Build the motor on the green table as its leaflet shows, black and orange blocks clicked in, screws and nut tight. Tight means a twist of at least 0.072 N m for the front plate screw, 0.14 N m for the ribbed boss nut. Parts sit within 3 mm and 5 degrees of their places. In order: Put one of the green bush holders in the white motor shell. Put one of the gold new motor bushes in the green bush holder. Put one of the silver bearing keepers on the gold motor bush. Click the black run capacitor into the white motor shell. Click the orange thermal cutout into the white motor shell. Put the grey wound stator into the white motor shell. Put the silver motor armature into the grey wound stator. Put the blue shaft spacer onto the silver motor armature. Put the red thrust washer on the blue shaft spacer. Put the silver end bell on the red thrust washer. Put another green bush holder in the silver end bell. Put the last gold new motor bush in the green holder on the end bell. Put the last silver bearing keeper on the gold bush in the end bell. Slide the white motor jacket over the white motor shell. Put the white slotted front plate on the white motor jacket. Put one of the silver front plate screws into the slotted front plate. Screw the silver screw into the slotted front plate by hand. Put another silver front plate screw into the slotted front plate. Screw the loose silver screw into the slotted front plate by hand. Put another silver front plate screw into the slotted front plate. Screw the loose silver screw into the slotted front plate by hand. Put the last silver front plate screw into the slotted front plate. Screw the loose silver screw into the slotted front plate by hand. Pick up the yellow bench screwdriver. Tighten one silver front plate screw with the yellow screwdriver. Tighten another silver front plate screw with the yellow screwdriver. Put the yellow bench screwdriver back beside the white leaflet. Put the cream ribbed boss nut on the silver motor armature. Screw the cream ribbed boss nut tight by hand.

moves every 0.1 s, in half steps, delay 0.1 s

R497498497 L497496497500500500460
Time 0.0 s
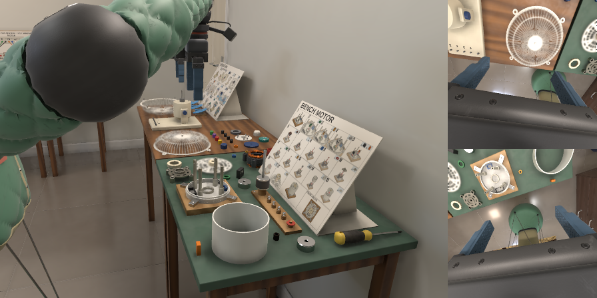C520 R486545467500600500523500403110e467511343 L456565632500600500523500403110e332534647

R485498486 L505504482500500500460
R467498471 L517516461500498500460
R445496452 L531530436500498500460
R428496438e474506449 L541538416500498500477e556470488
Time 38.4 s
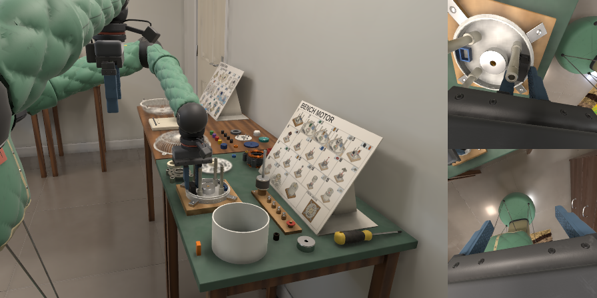C520 R447545434500600500523500403110e447515312 L482622494500600500405500469022e427533603

L498424501e490470498
L498402501e484458500
L499404496e489460494
L502416472
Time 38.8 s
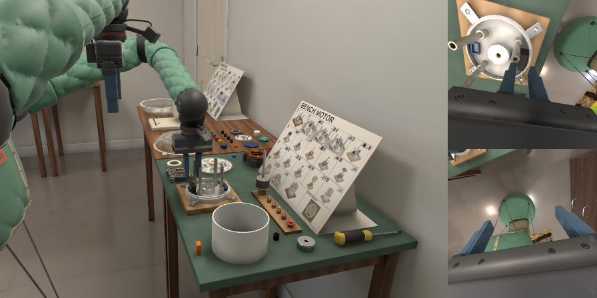C520 R447545434500600500523500403110e447515312 L482608494500600500405500469022e424525603

L507434441500502500506
L512464413e552482428
L514490400500502500500e561492415
L513508393500502500500e566504408
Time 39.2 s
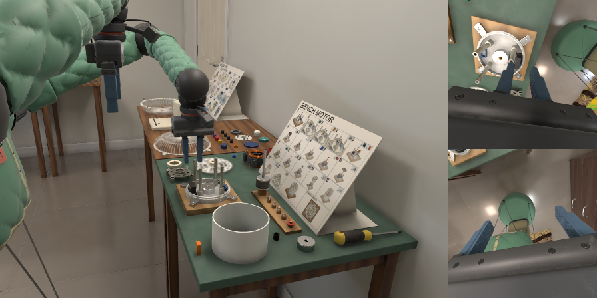C520 R447545434500600500523500403110e447515312 L484597481500600500405500470028e432519590

L514514392499504498500e566512405
L513518393e562514404
L513518396499502498500e558516405
L513520396499502498500e555522402
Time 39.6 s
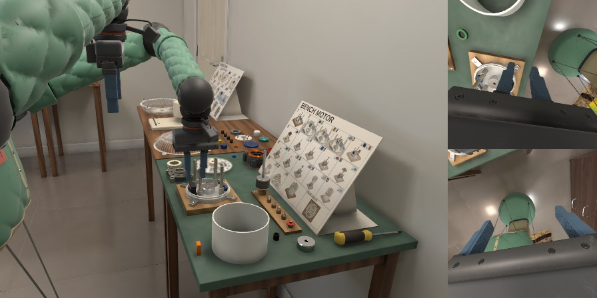C520 R447545434500600500523500403110e447515312 L487601459500600500404500472028e444520571

L513522393499504498500e551524400
L514536403e546534404
L512552413500502500500e543542412
L508566440500502500500e536550434
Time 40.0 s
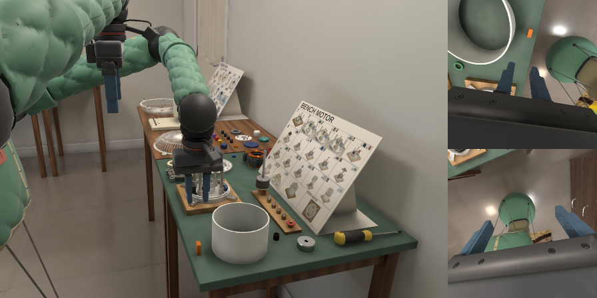C520 R447545434500600500523500403110e447515312 L490608437500600500403500474028e453525552

L503570463499502498500e528552457
L500554484e518542479
L500528497e511526488
L497510500
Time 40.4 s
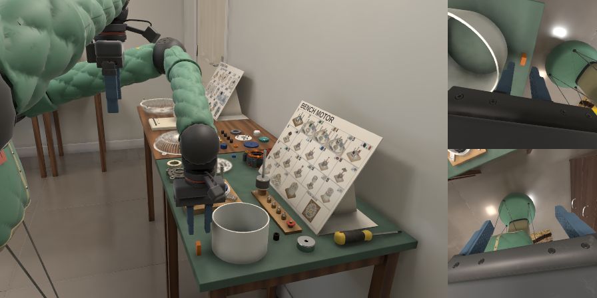C520 R447545434500600500523500403110e448514313 L492620430500600500403500475028e456531546

hold
L497498500
hold
L498502501500502500500
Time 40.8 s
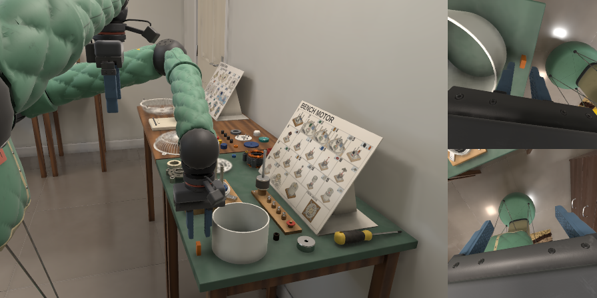C520 R447545434500600500523500403110e447514312 L492621430500600500403500475028e456531546

L497524503500504500500
L496546501500506500500
L496542501
L497518500
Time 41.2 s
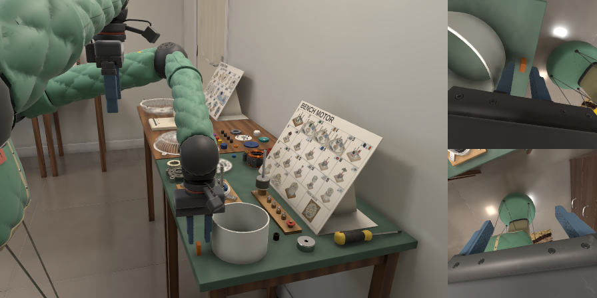C520 R447545434500600500523500403110e447514312 L491628430500600500402500478028e458536546

Le503506492
L496498501
hold
L498498501500500500472
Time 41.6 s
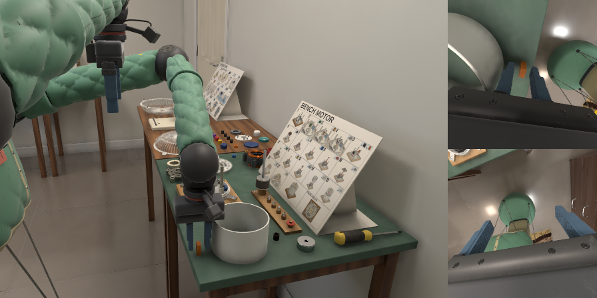C520 R447545434500600500523500403110e447514312 L491629430500600500402500478028e458535545

hold
hold
hold
hold
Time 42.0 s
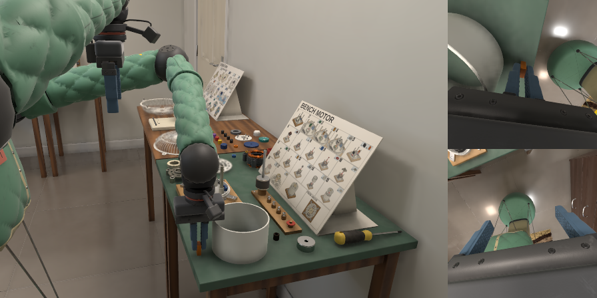C520 R447545434500600500523500403110e447514312 L491629430500600500402500478009e458535545

hold
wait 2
L497478503
L497454503
L499420508499498498500e489470509
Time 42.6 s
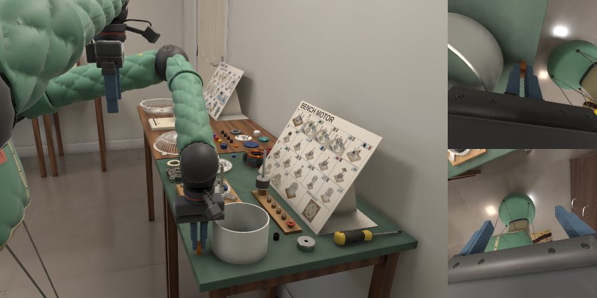C520 R447545434500600500523500403110e447514312 L491627430500600500402500478009e457534546

L502400517e483456514
L505392536500496500500e478456530
L508404554e477466544
L513428579e474480562
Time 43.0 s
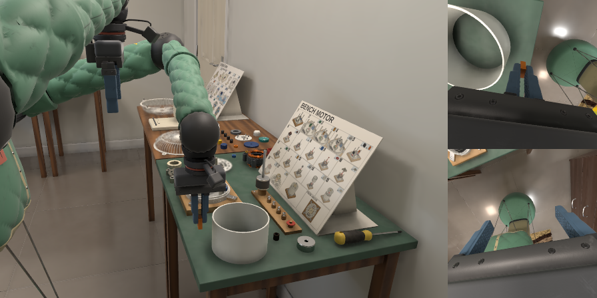C520 R447545434500600500523500403110e447514312 L492608435500600500403500476009e452523553

L519448598500498500500e471490573
L518466609500496500500e469500580
L518470609500496500500e468502576
L519472610501496502500e465504578
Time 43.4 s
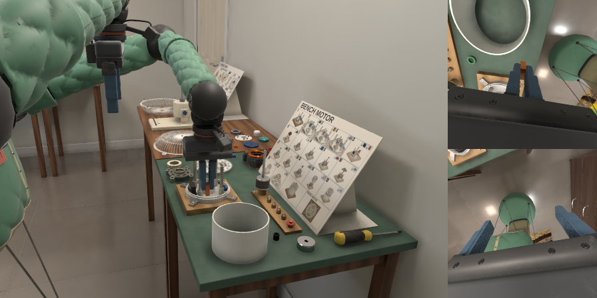C520 R447545434500600500523500403110e447514312 L496598454500600500403500474009e444520571

L519476610501496502500e465510573
L521478612e464512571
L521482612502498499500e463512570
L519486613502496499500e463514567
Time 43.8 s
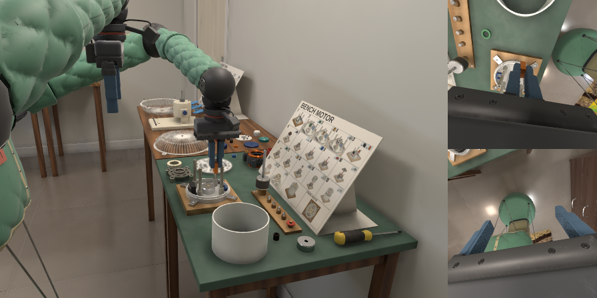C520 R447545434500600500523500403110e447515312 L501594477500600500404500472009e435521587

L519496610500496500500e465520563
L516520597500496500500e474532552
L513544579e484540540
L507562547e500542521
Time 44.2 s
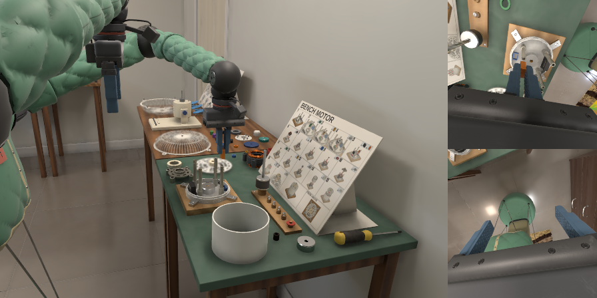C520 R447545434500600500523500403110e447515312 L505596498500600500405500470009e428525599

L502568517e512540505
L498564501e517536496
L497552500e516532494
L498532501e512524495
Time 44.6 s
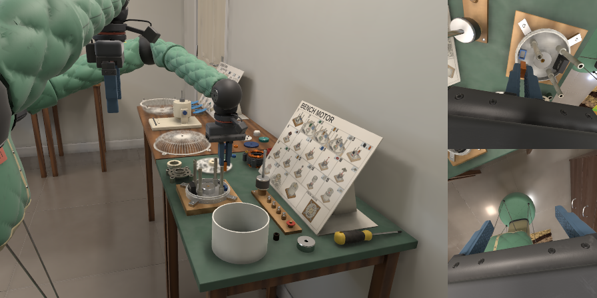C520 R447545434500600500523500403110e447515312 L506610502500600500405500470009e429531600

L497518503
hold
hold
hold
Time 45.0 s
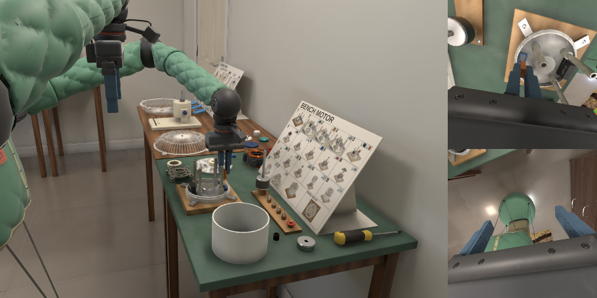C520 R447545434500600500523500403110e447515312 L506613502500600500405500469009e429532600

hold
L498516501
L498532501
L497536500
L498524501
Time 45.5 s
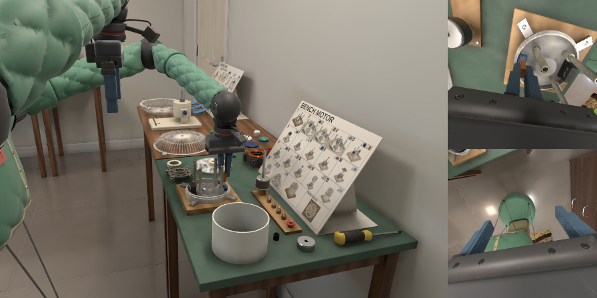C520 R447545434500600500523500403110e447515312 L506618502500600500405500469009e431535600

L497518500
L497514500
L498512501
L498510501e509508492
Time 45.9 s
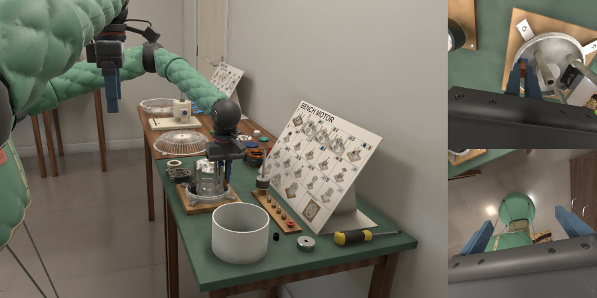C520 R447545434500600500523500403110e447515312 L506622502500600500405500469009e431538600

L498504501
hold
hold
hold
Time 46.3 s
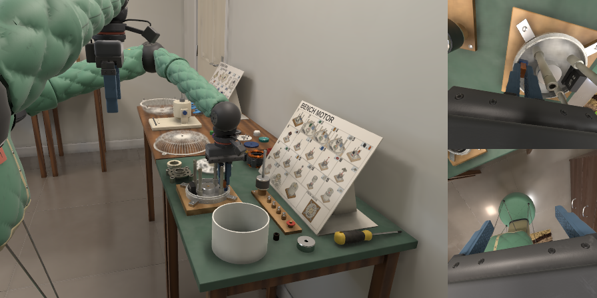C520 R447545434500600500523500403110e447515312 L506623502500600500405500469009e431537600

L498508501
L498512501
L498516501
L498518501
L498518501
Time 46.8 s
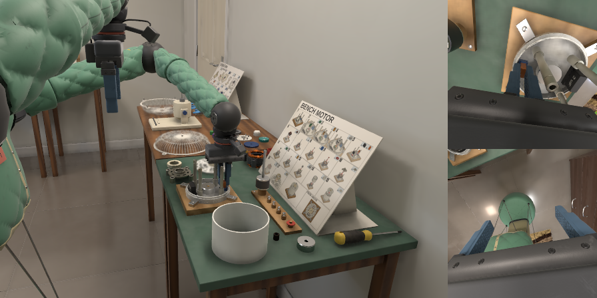C520 R447545434500600500523500403110e447515312 L506623502500600500405500469009e432537600

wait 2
L498512501
L498506501
L498500501
L498494501
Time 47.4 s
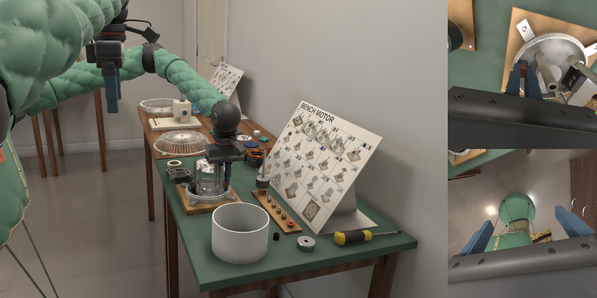C520 R447545434500600500523500403110e447515312 L506623502500600500405500469009e431538600

hold
hold
L498494501500500500510
L498494501500500500509
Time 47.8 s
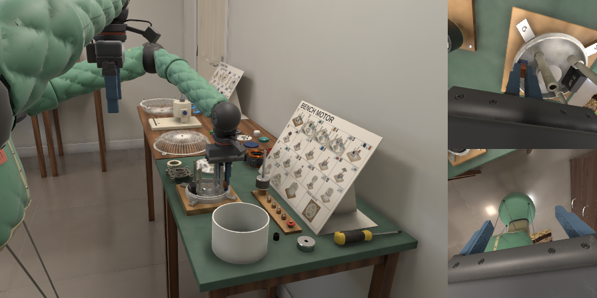C520 R447545434500600500523500403110e447515312 L506623502500600500405500469009e431537600

hold
hold
hold
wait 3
L498460501e500486494
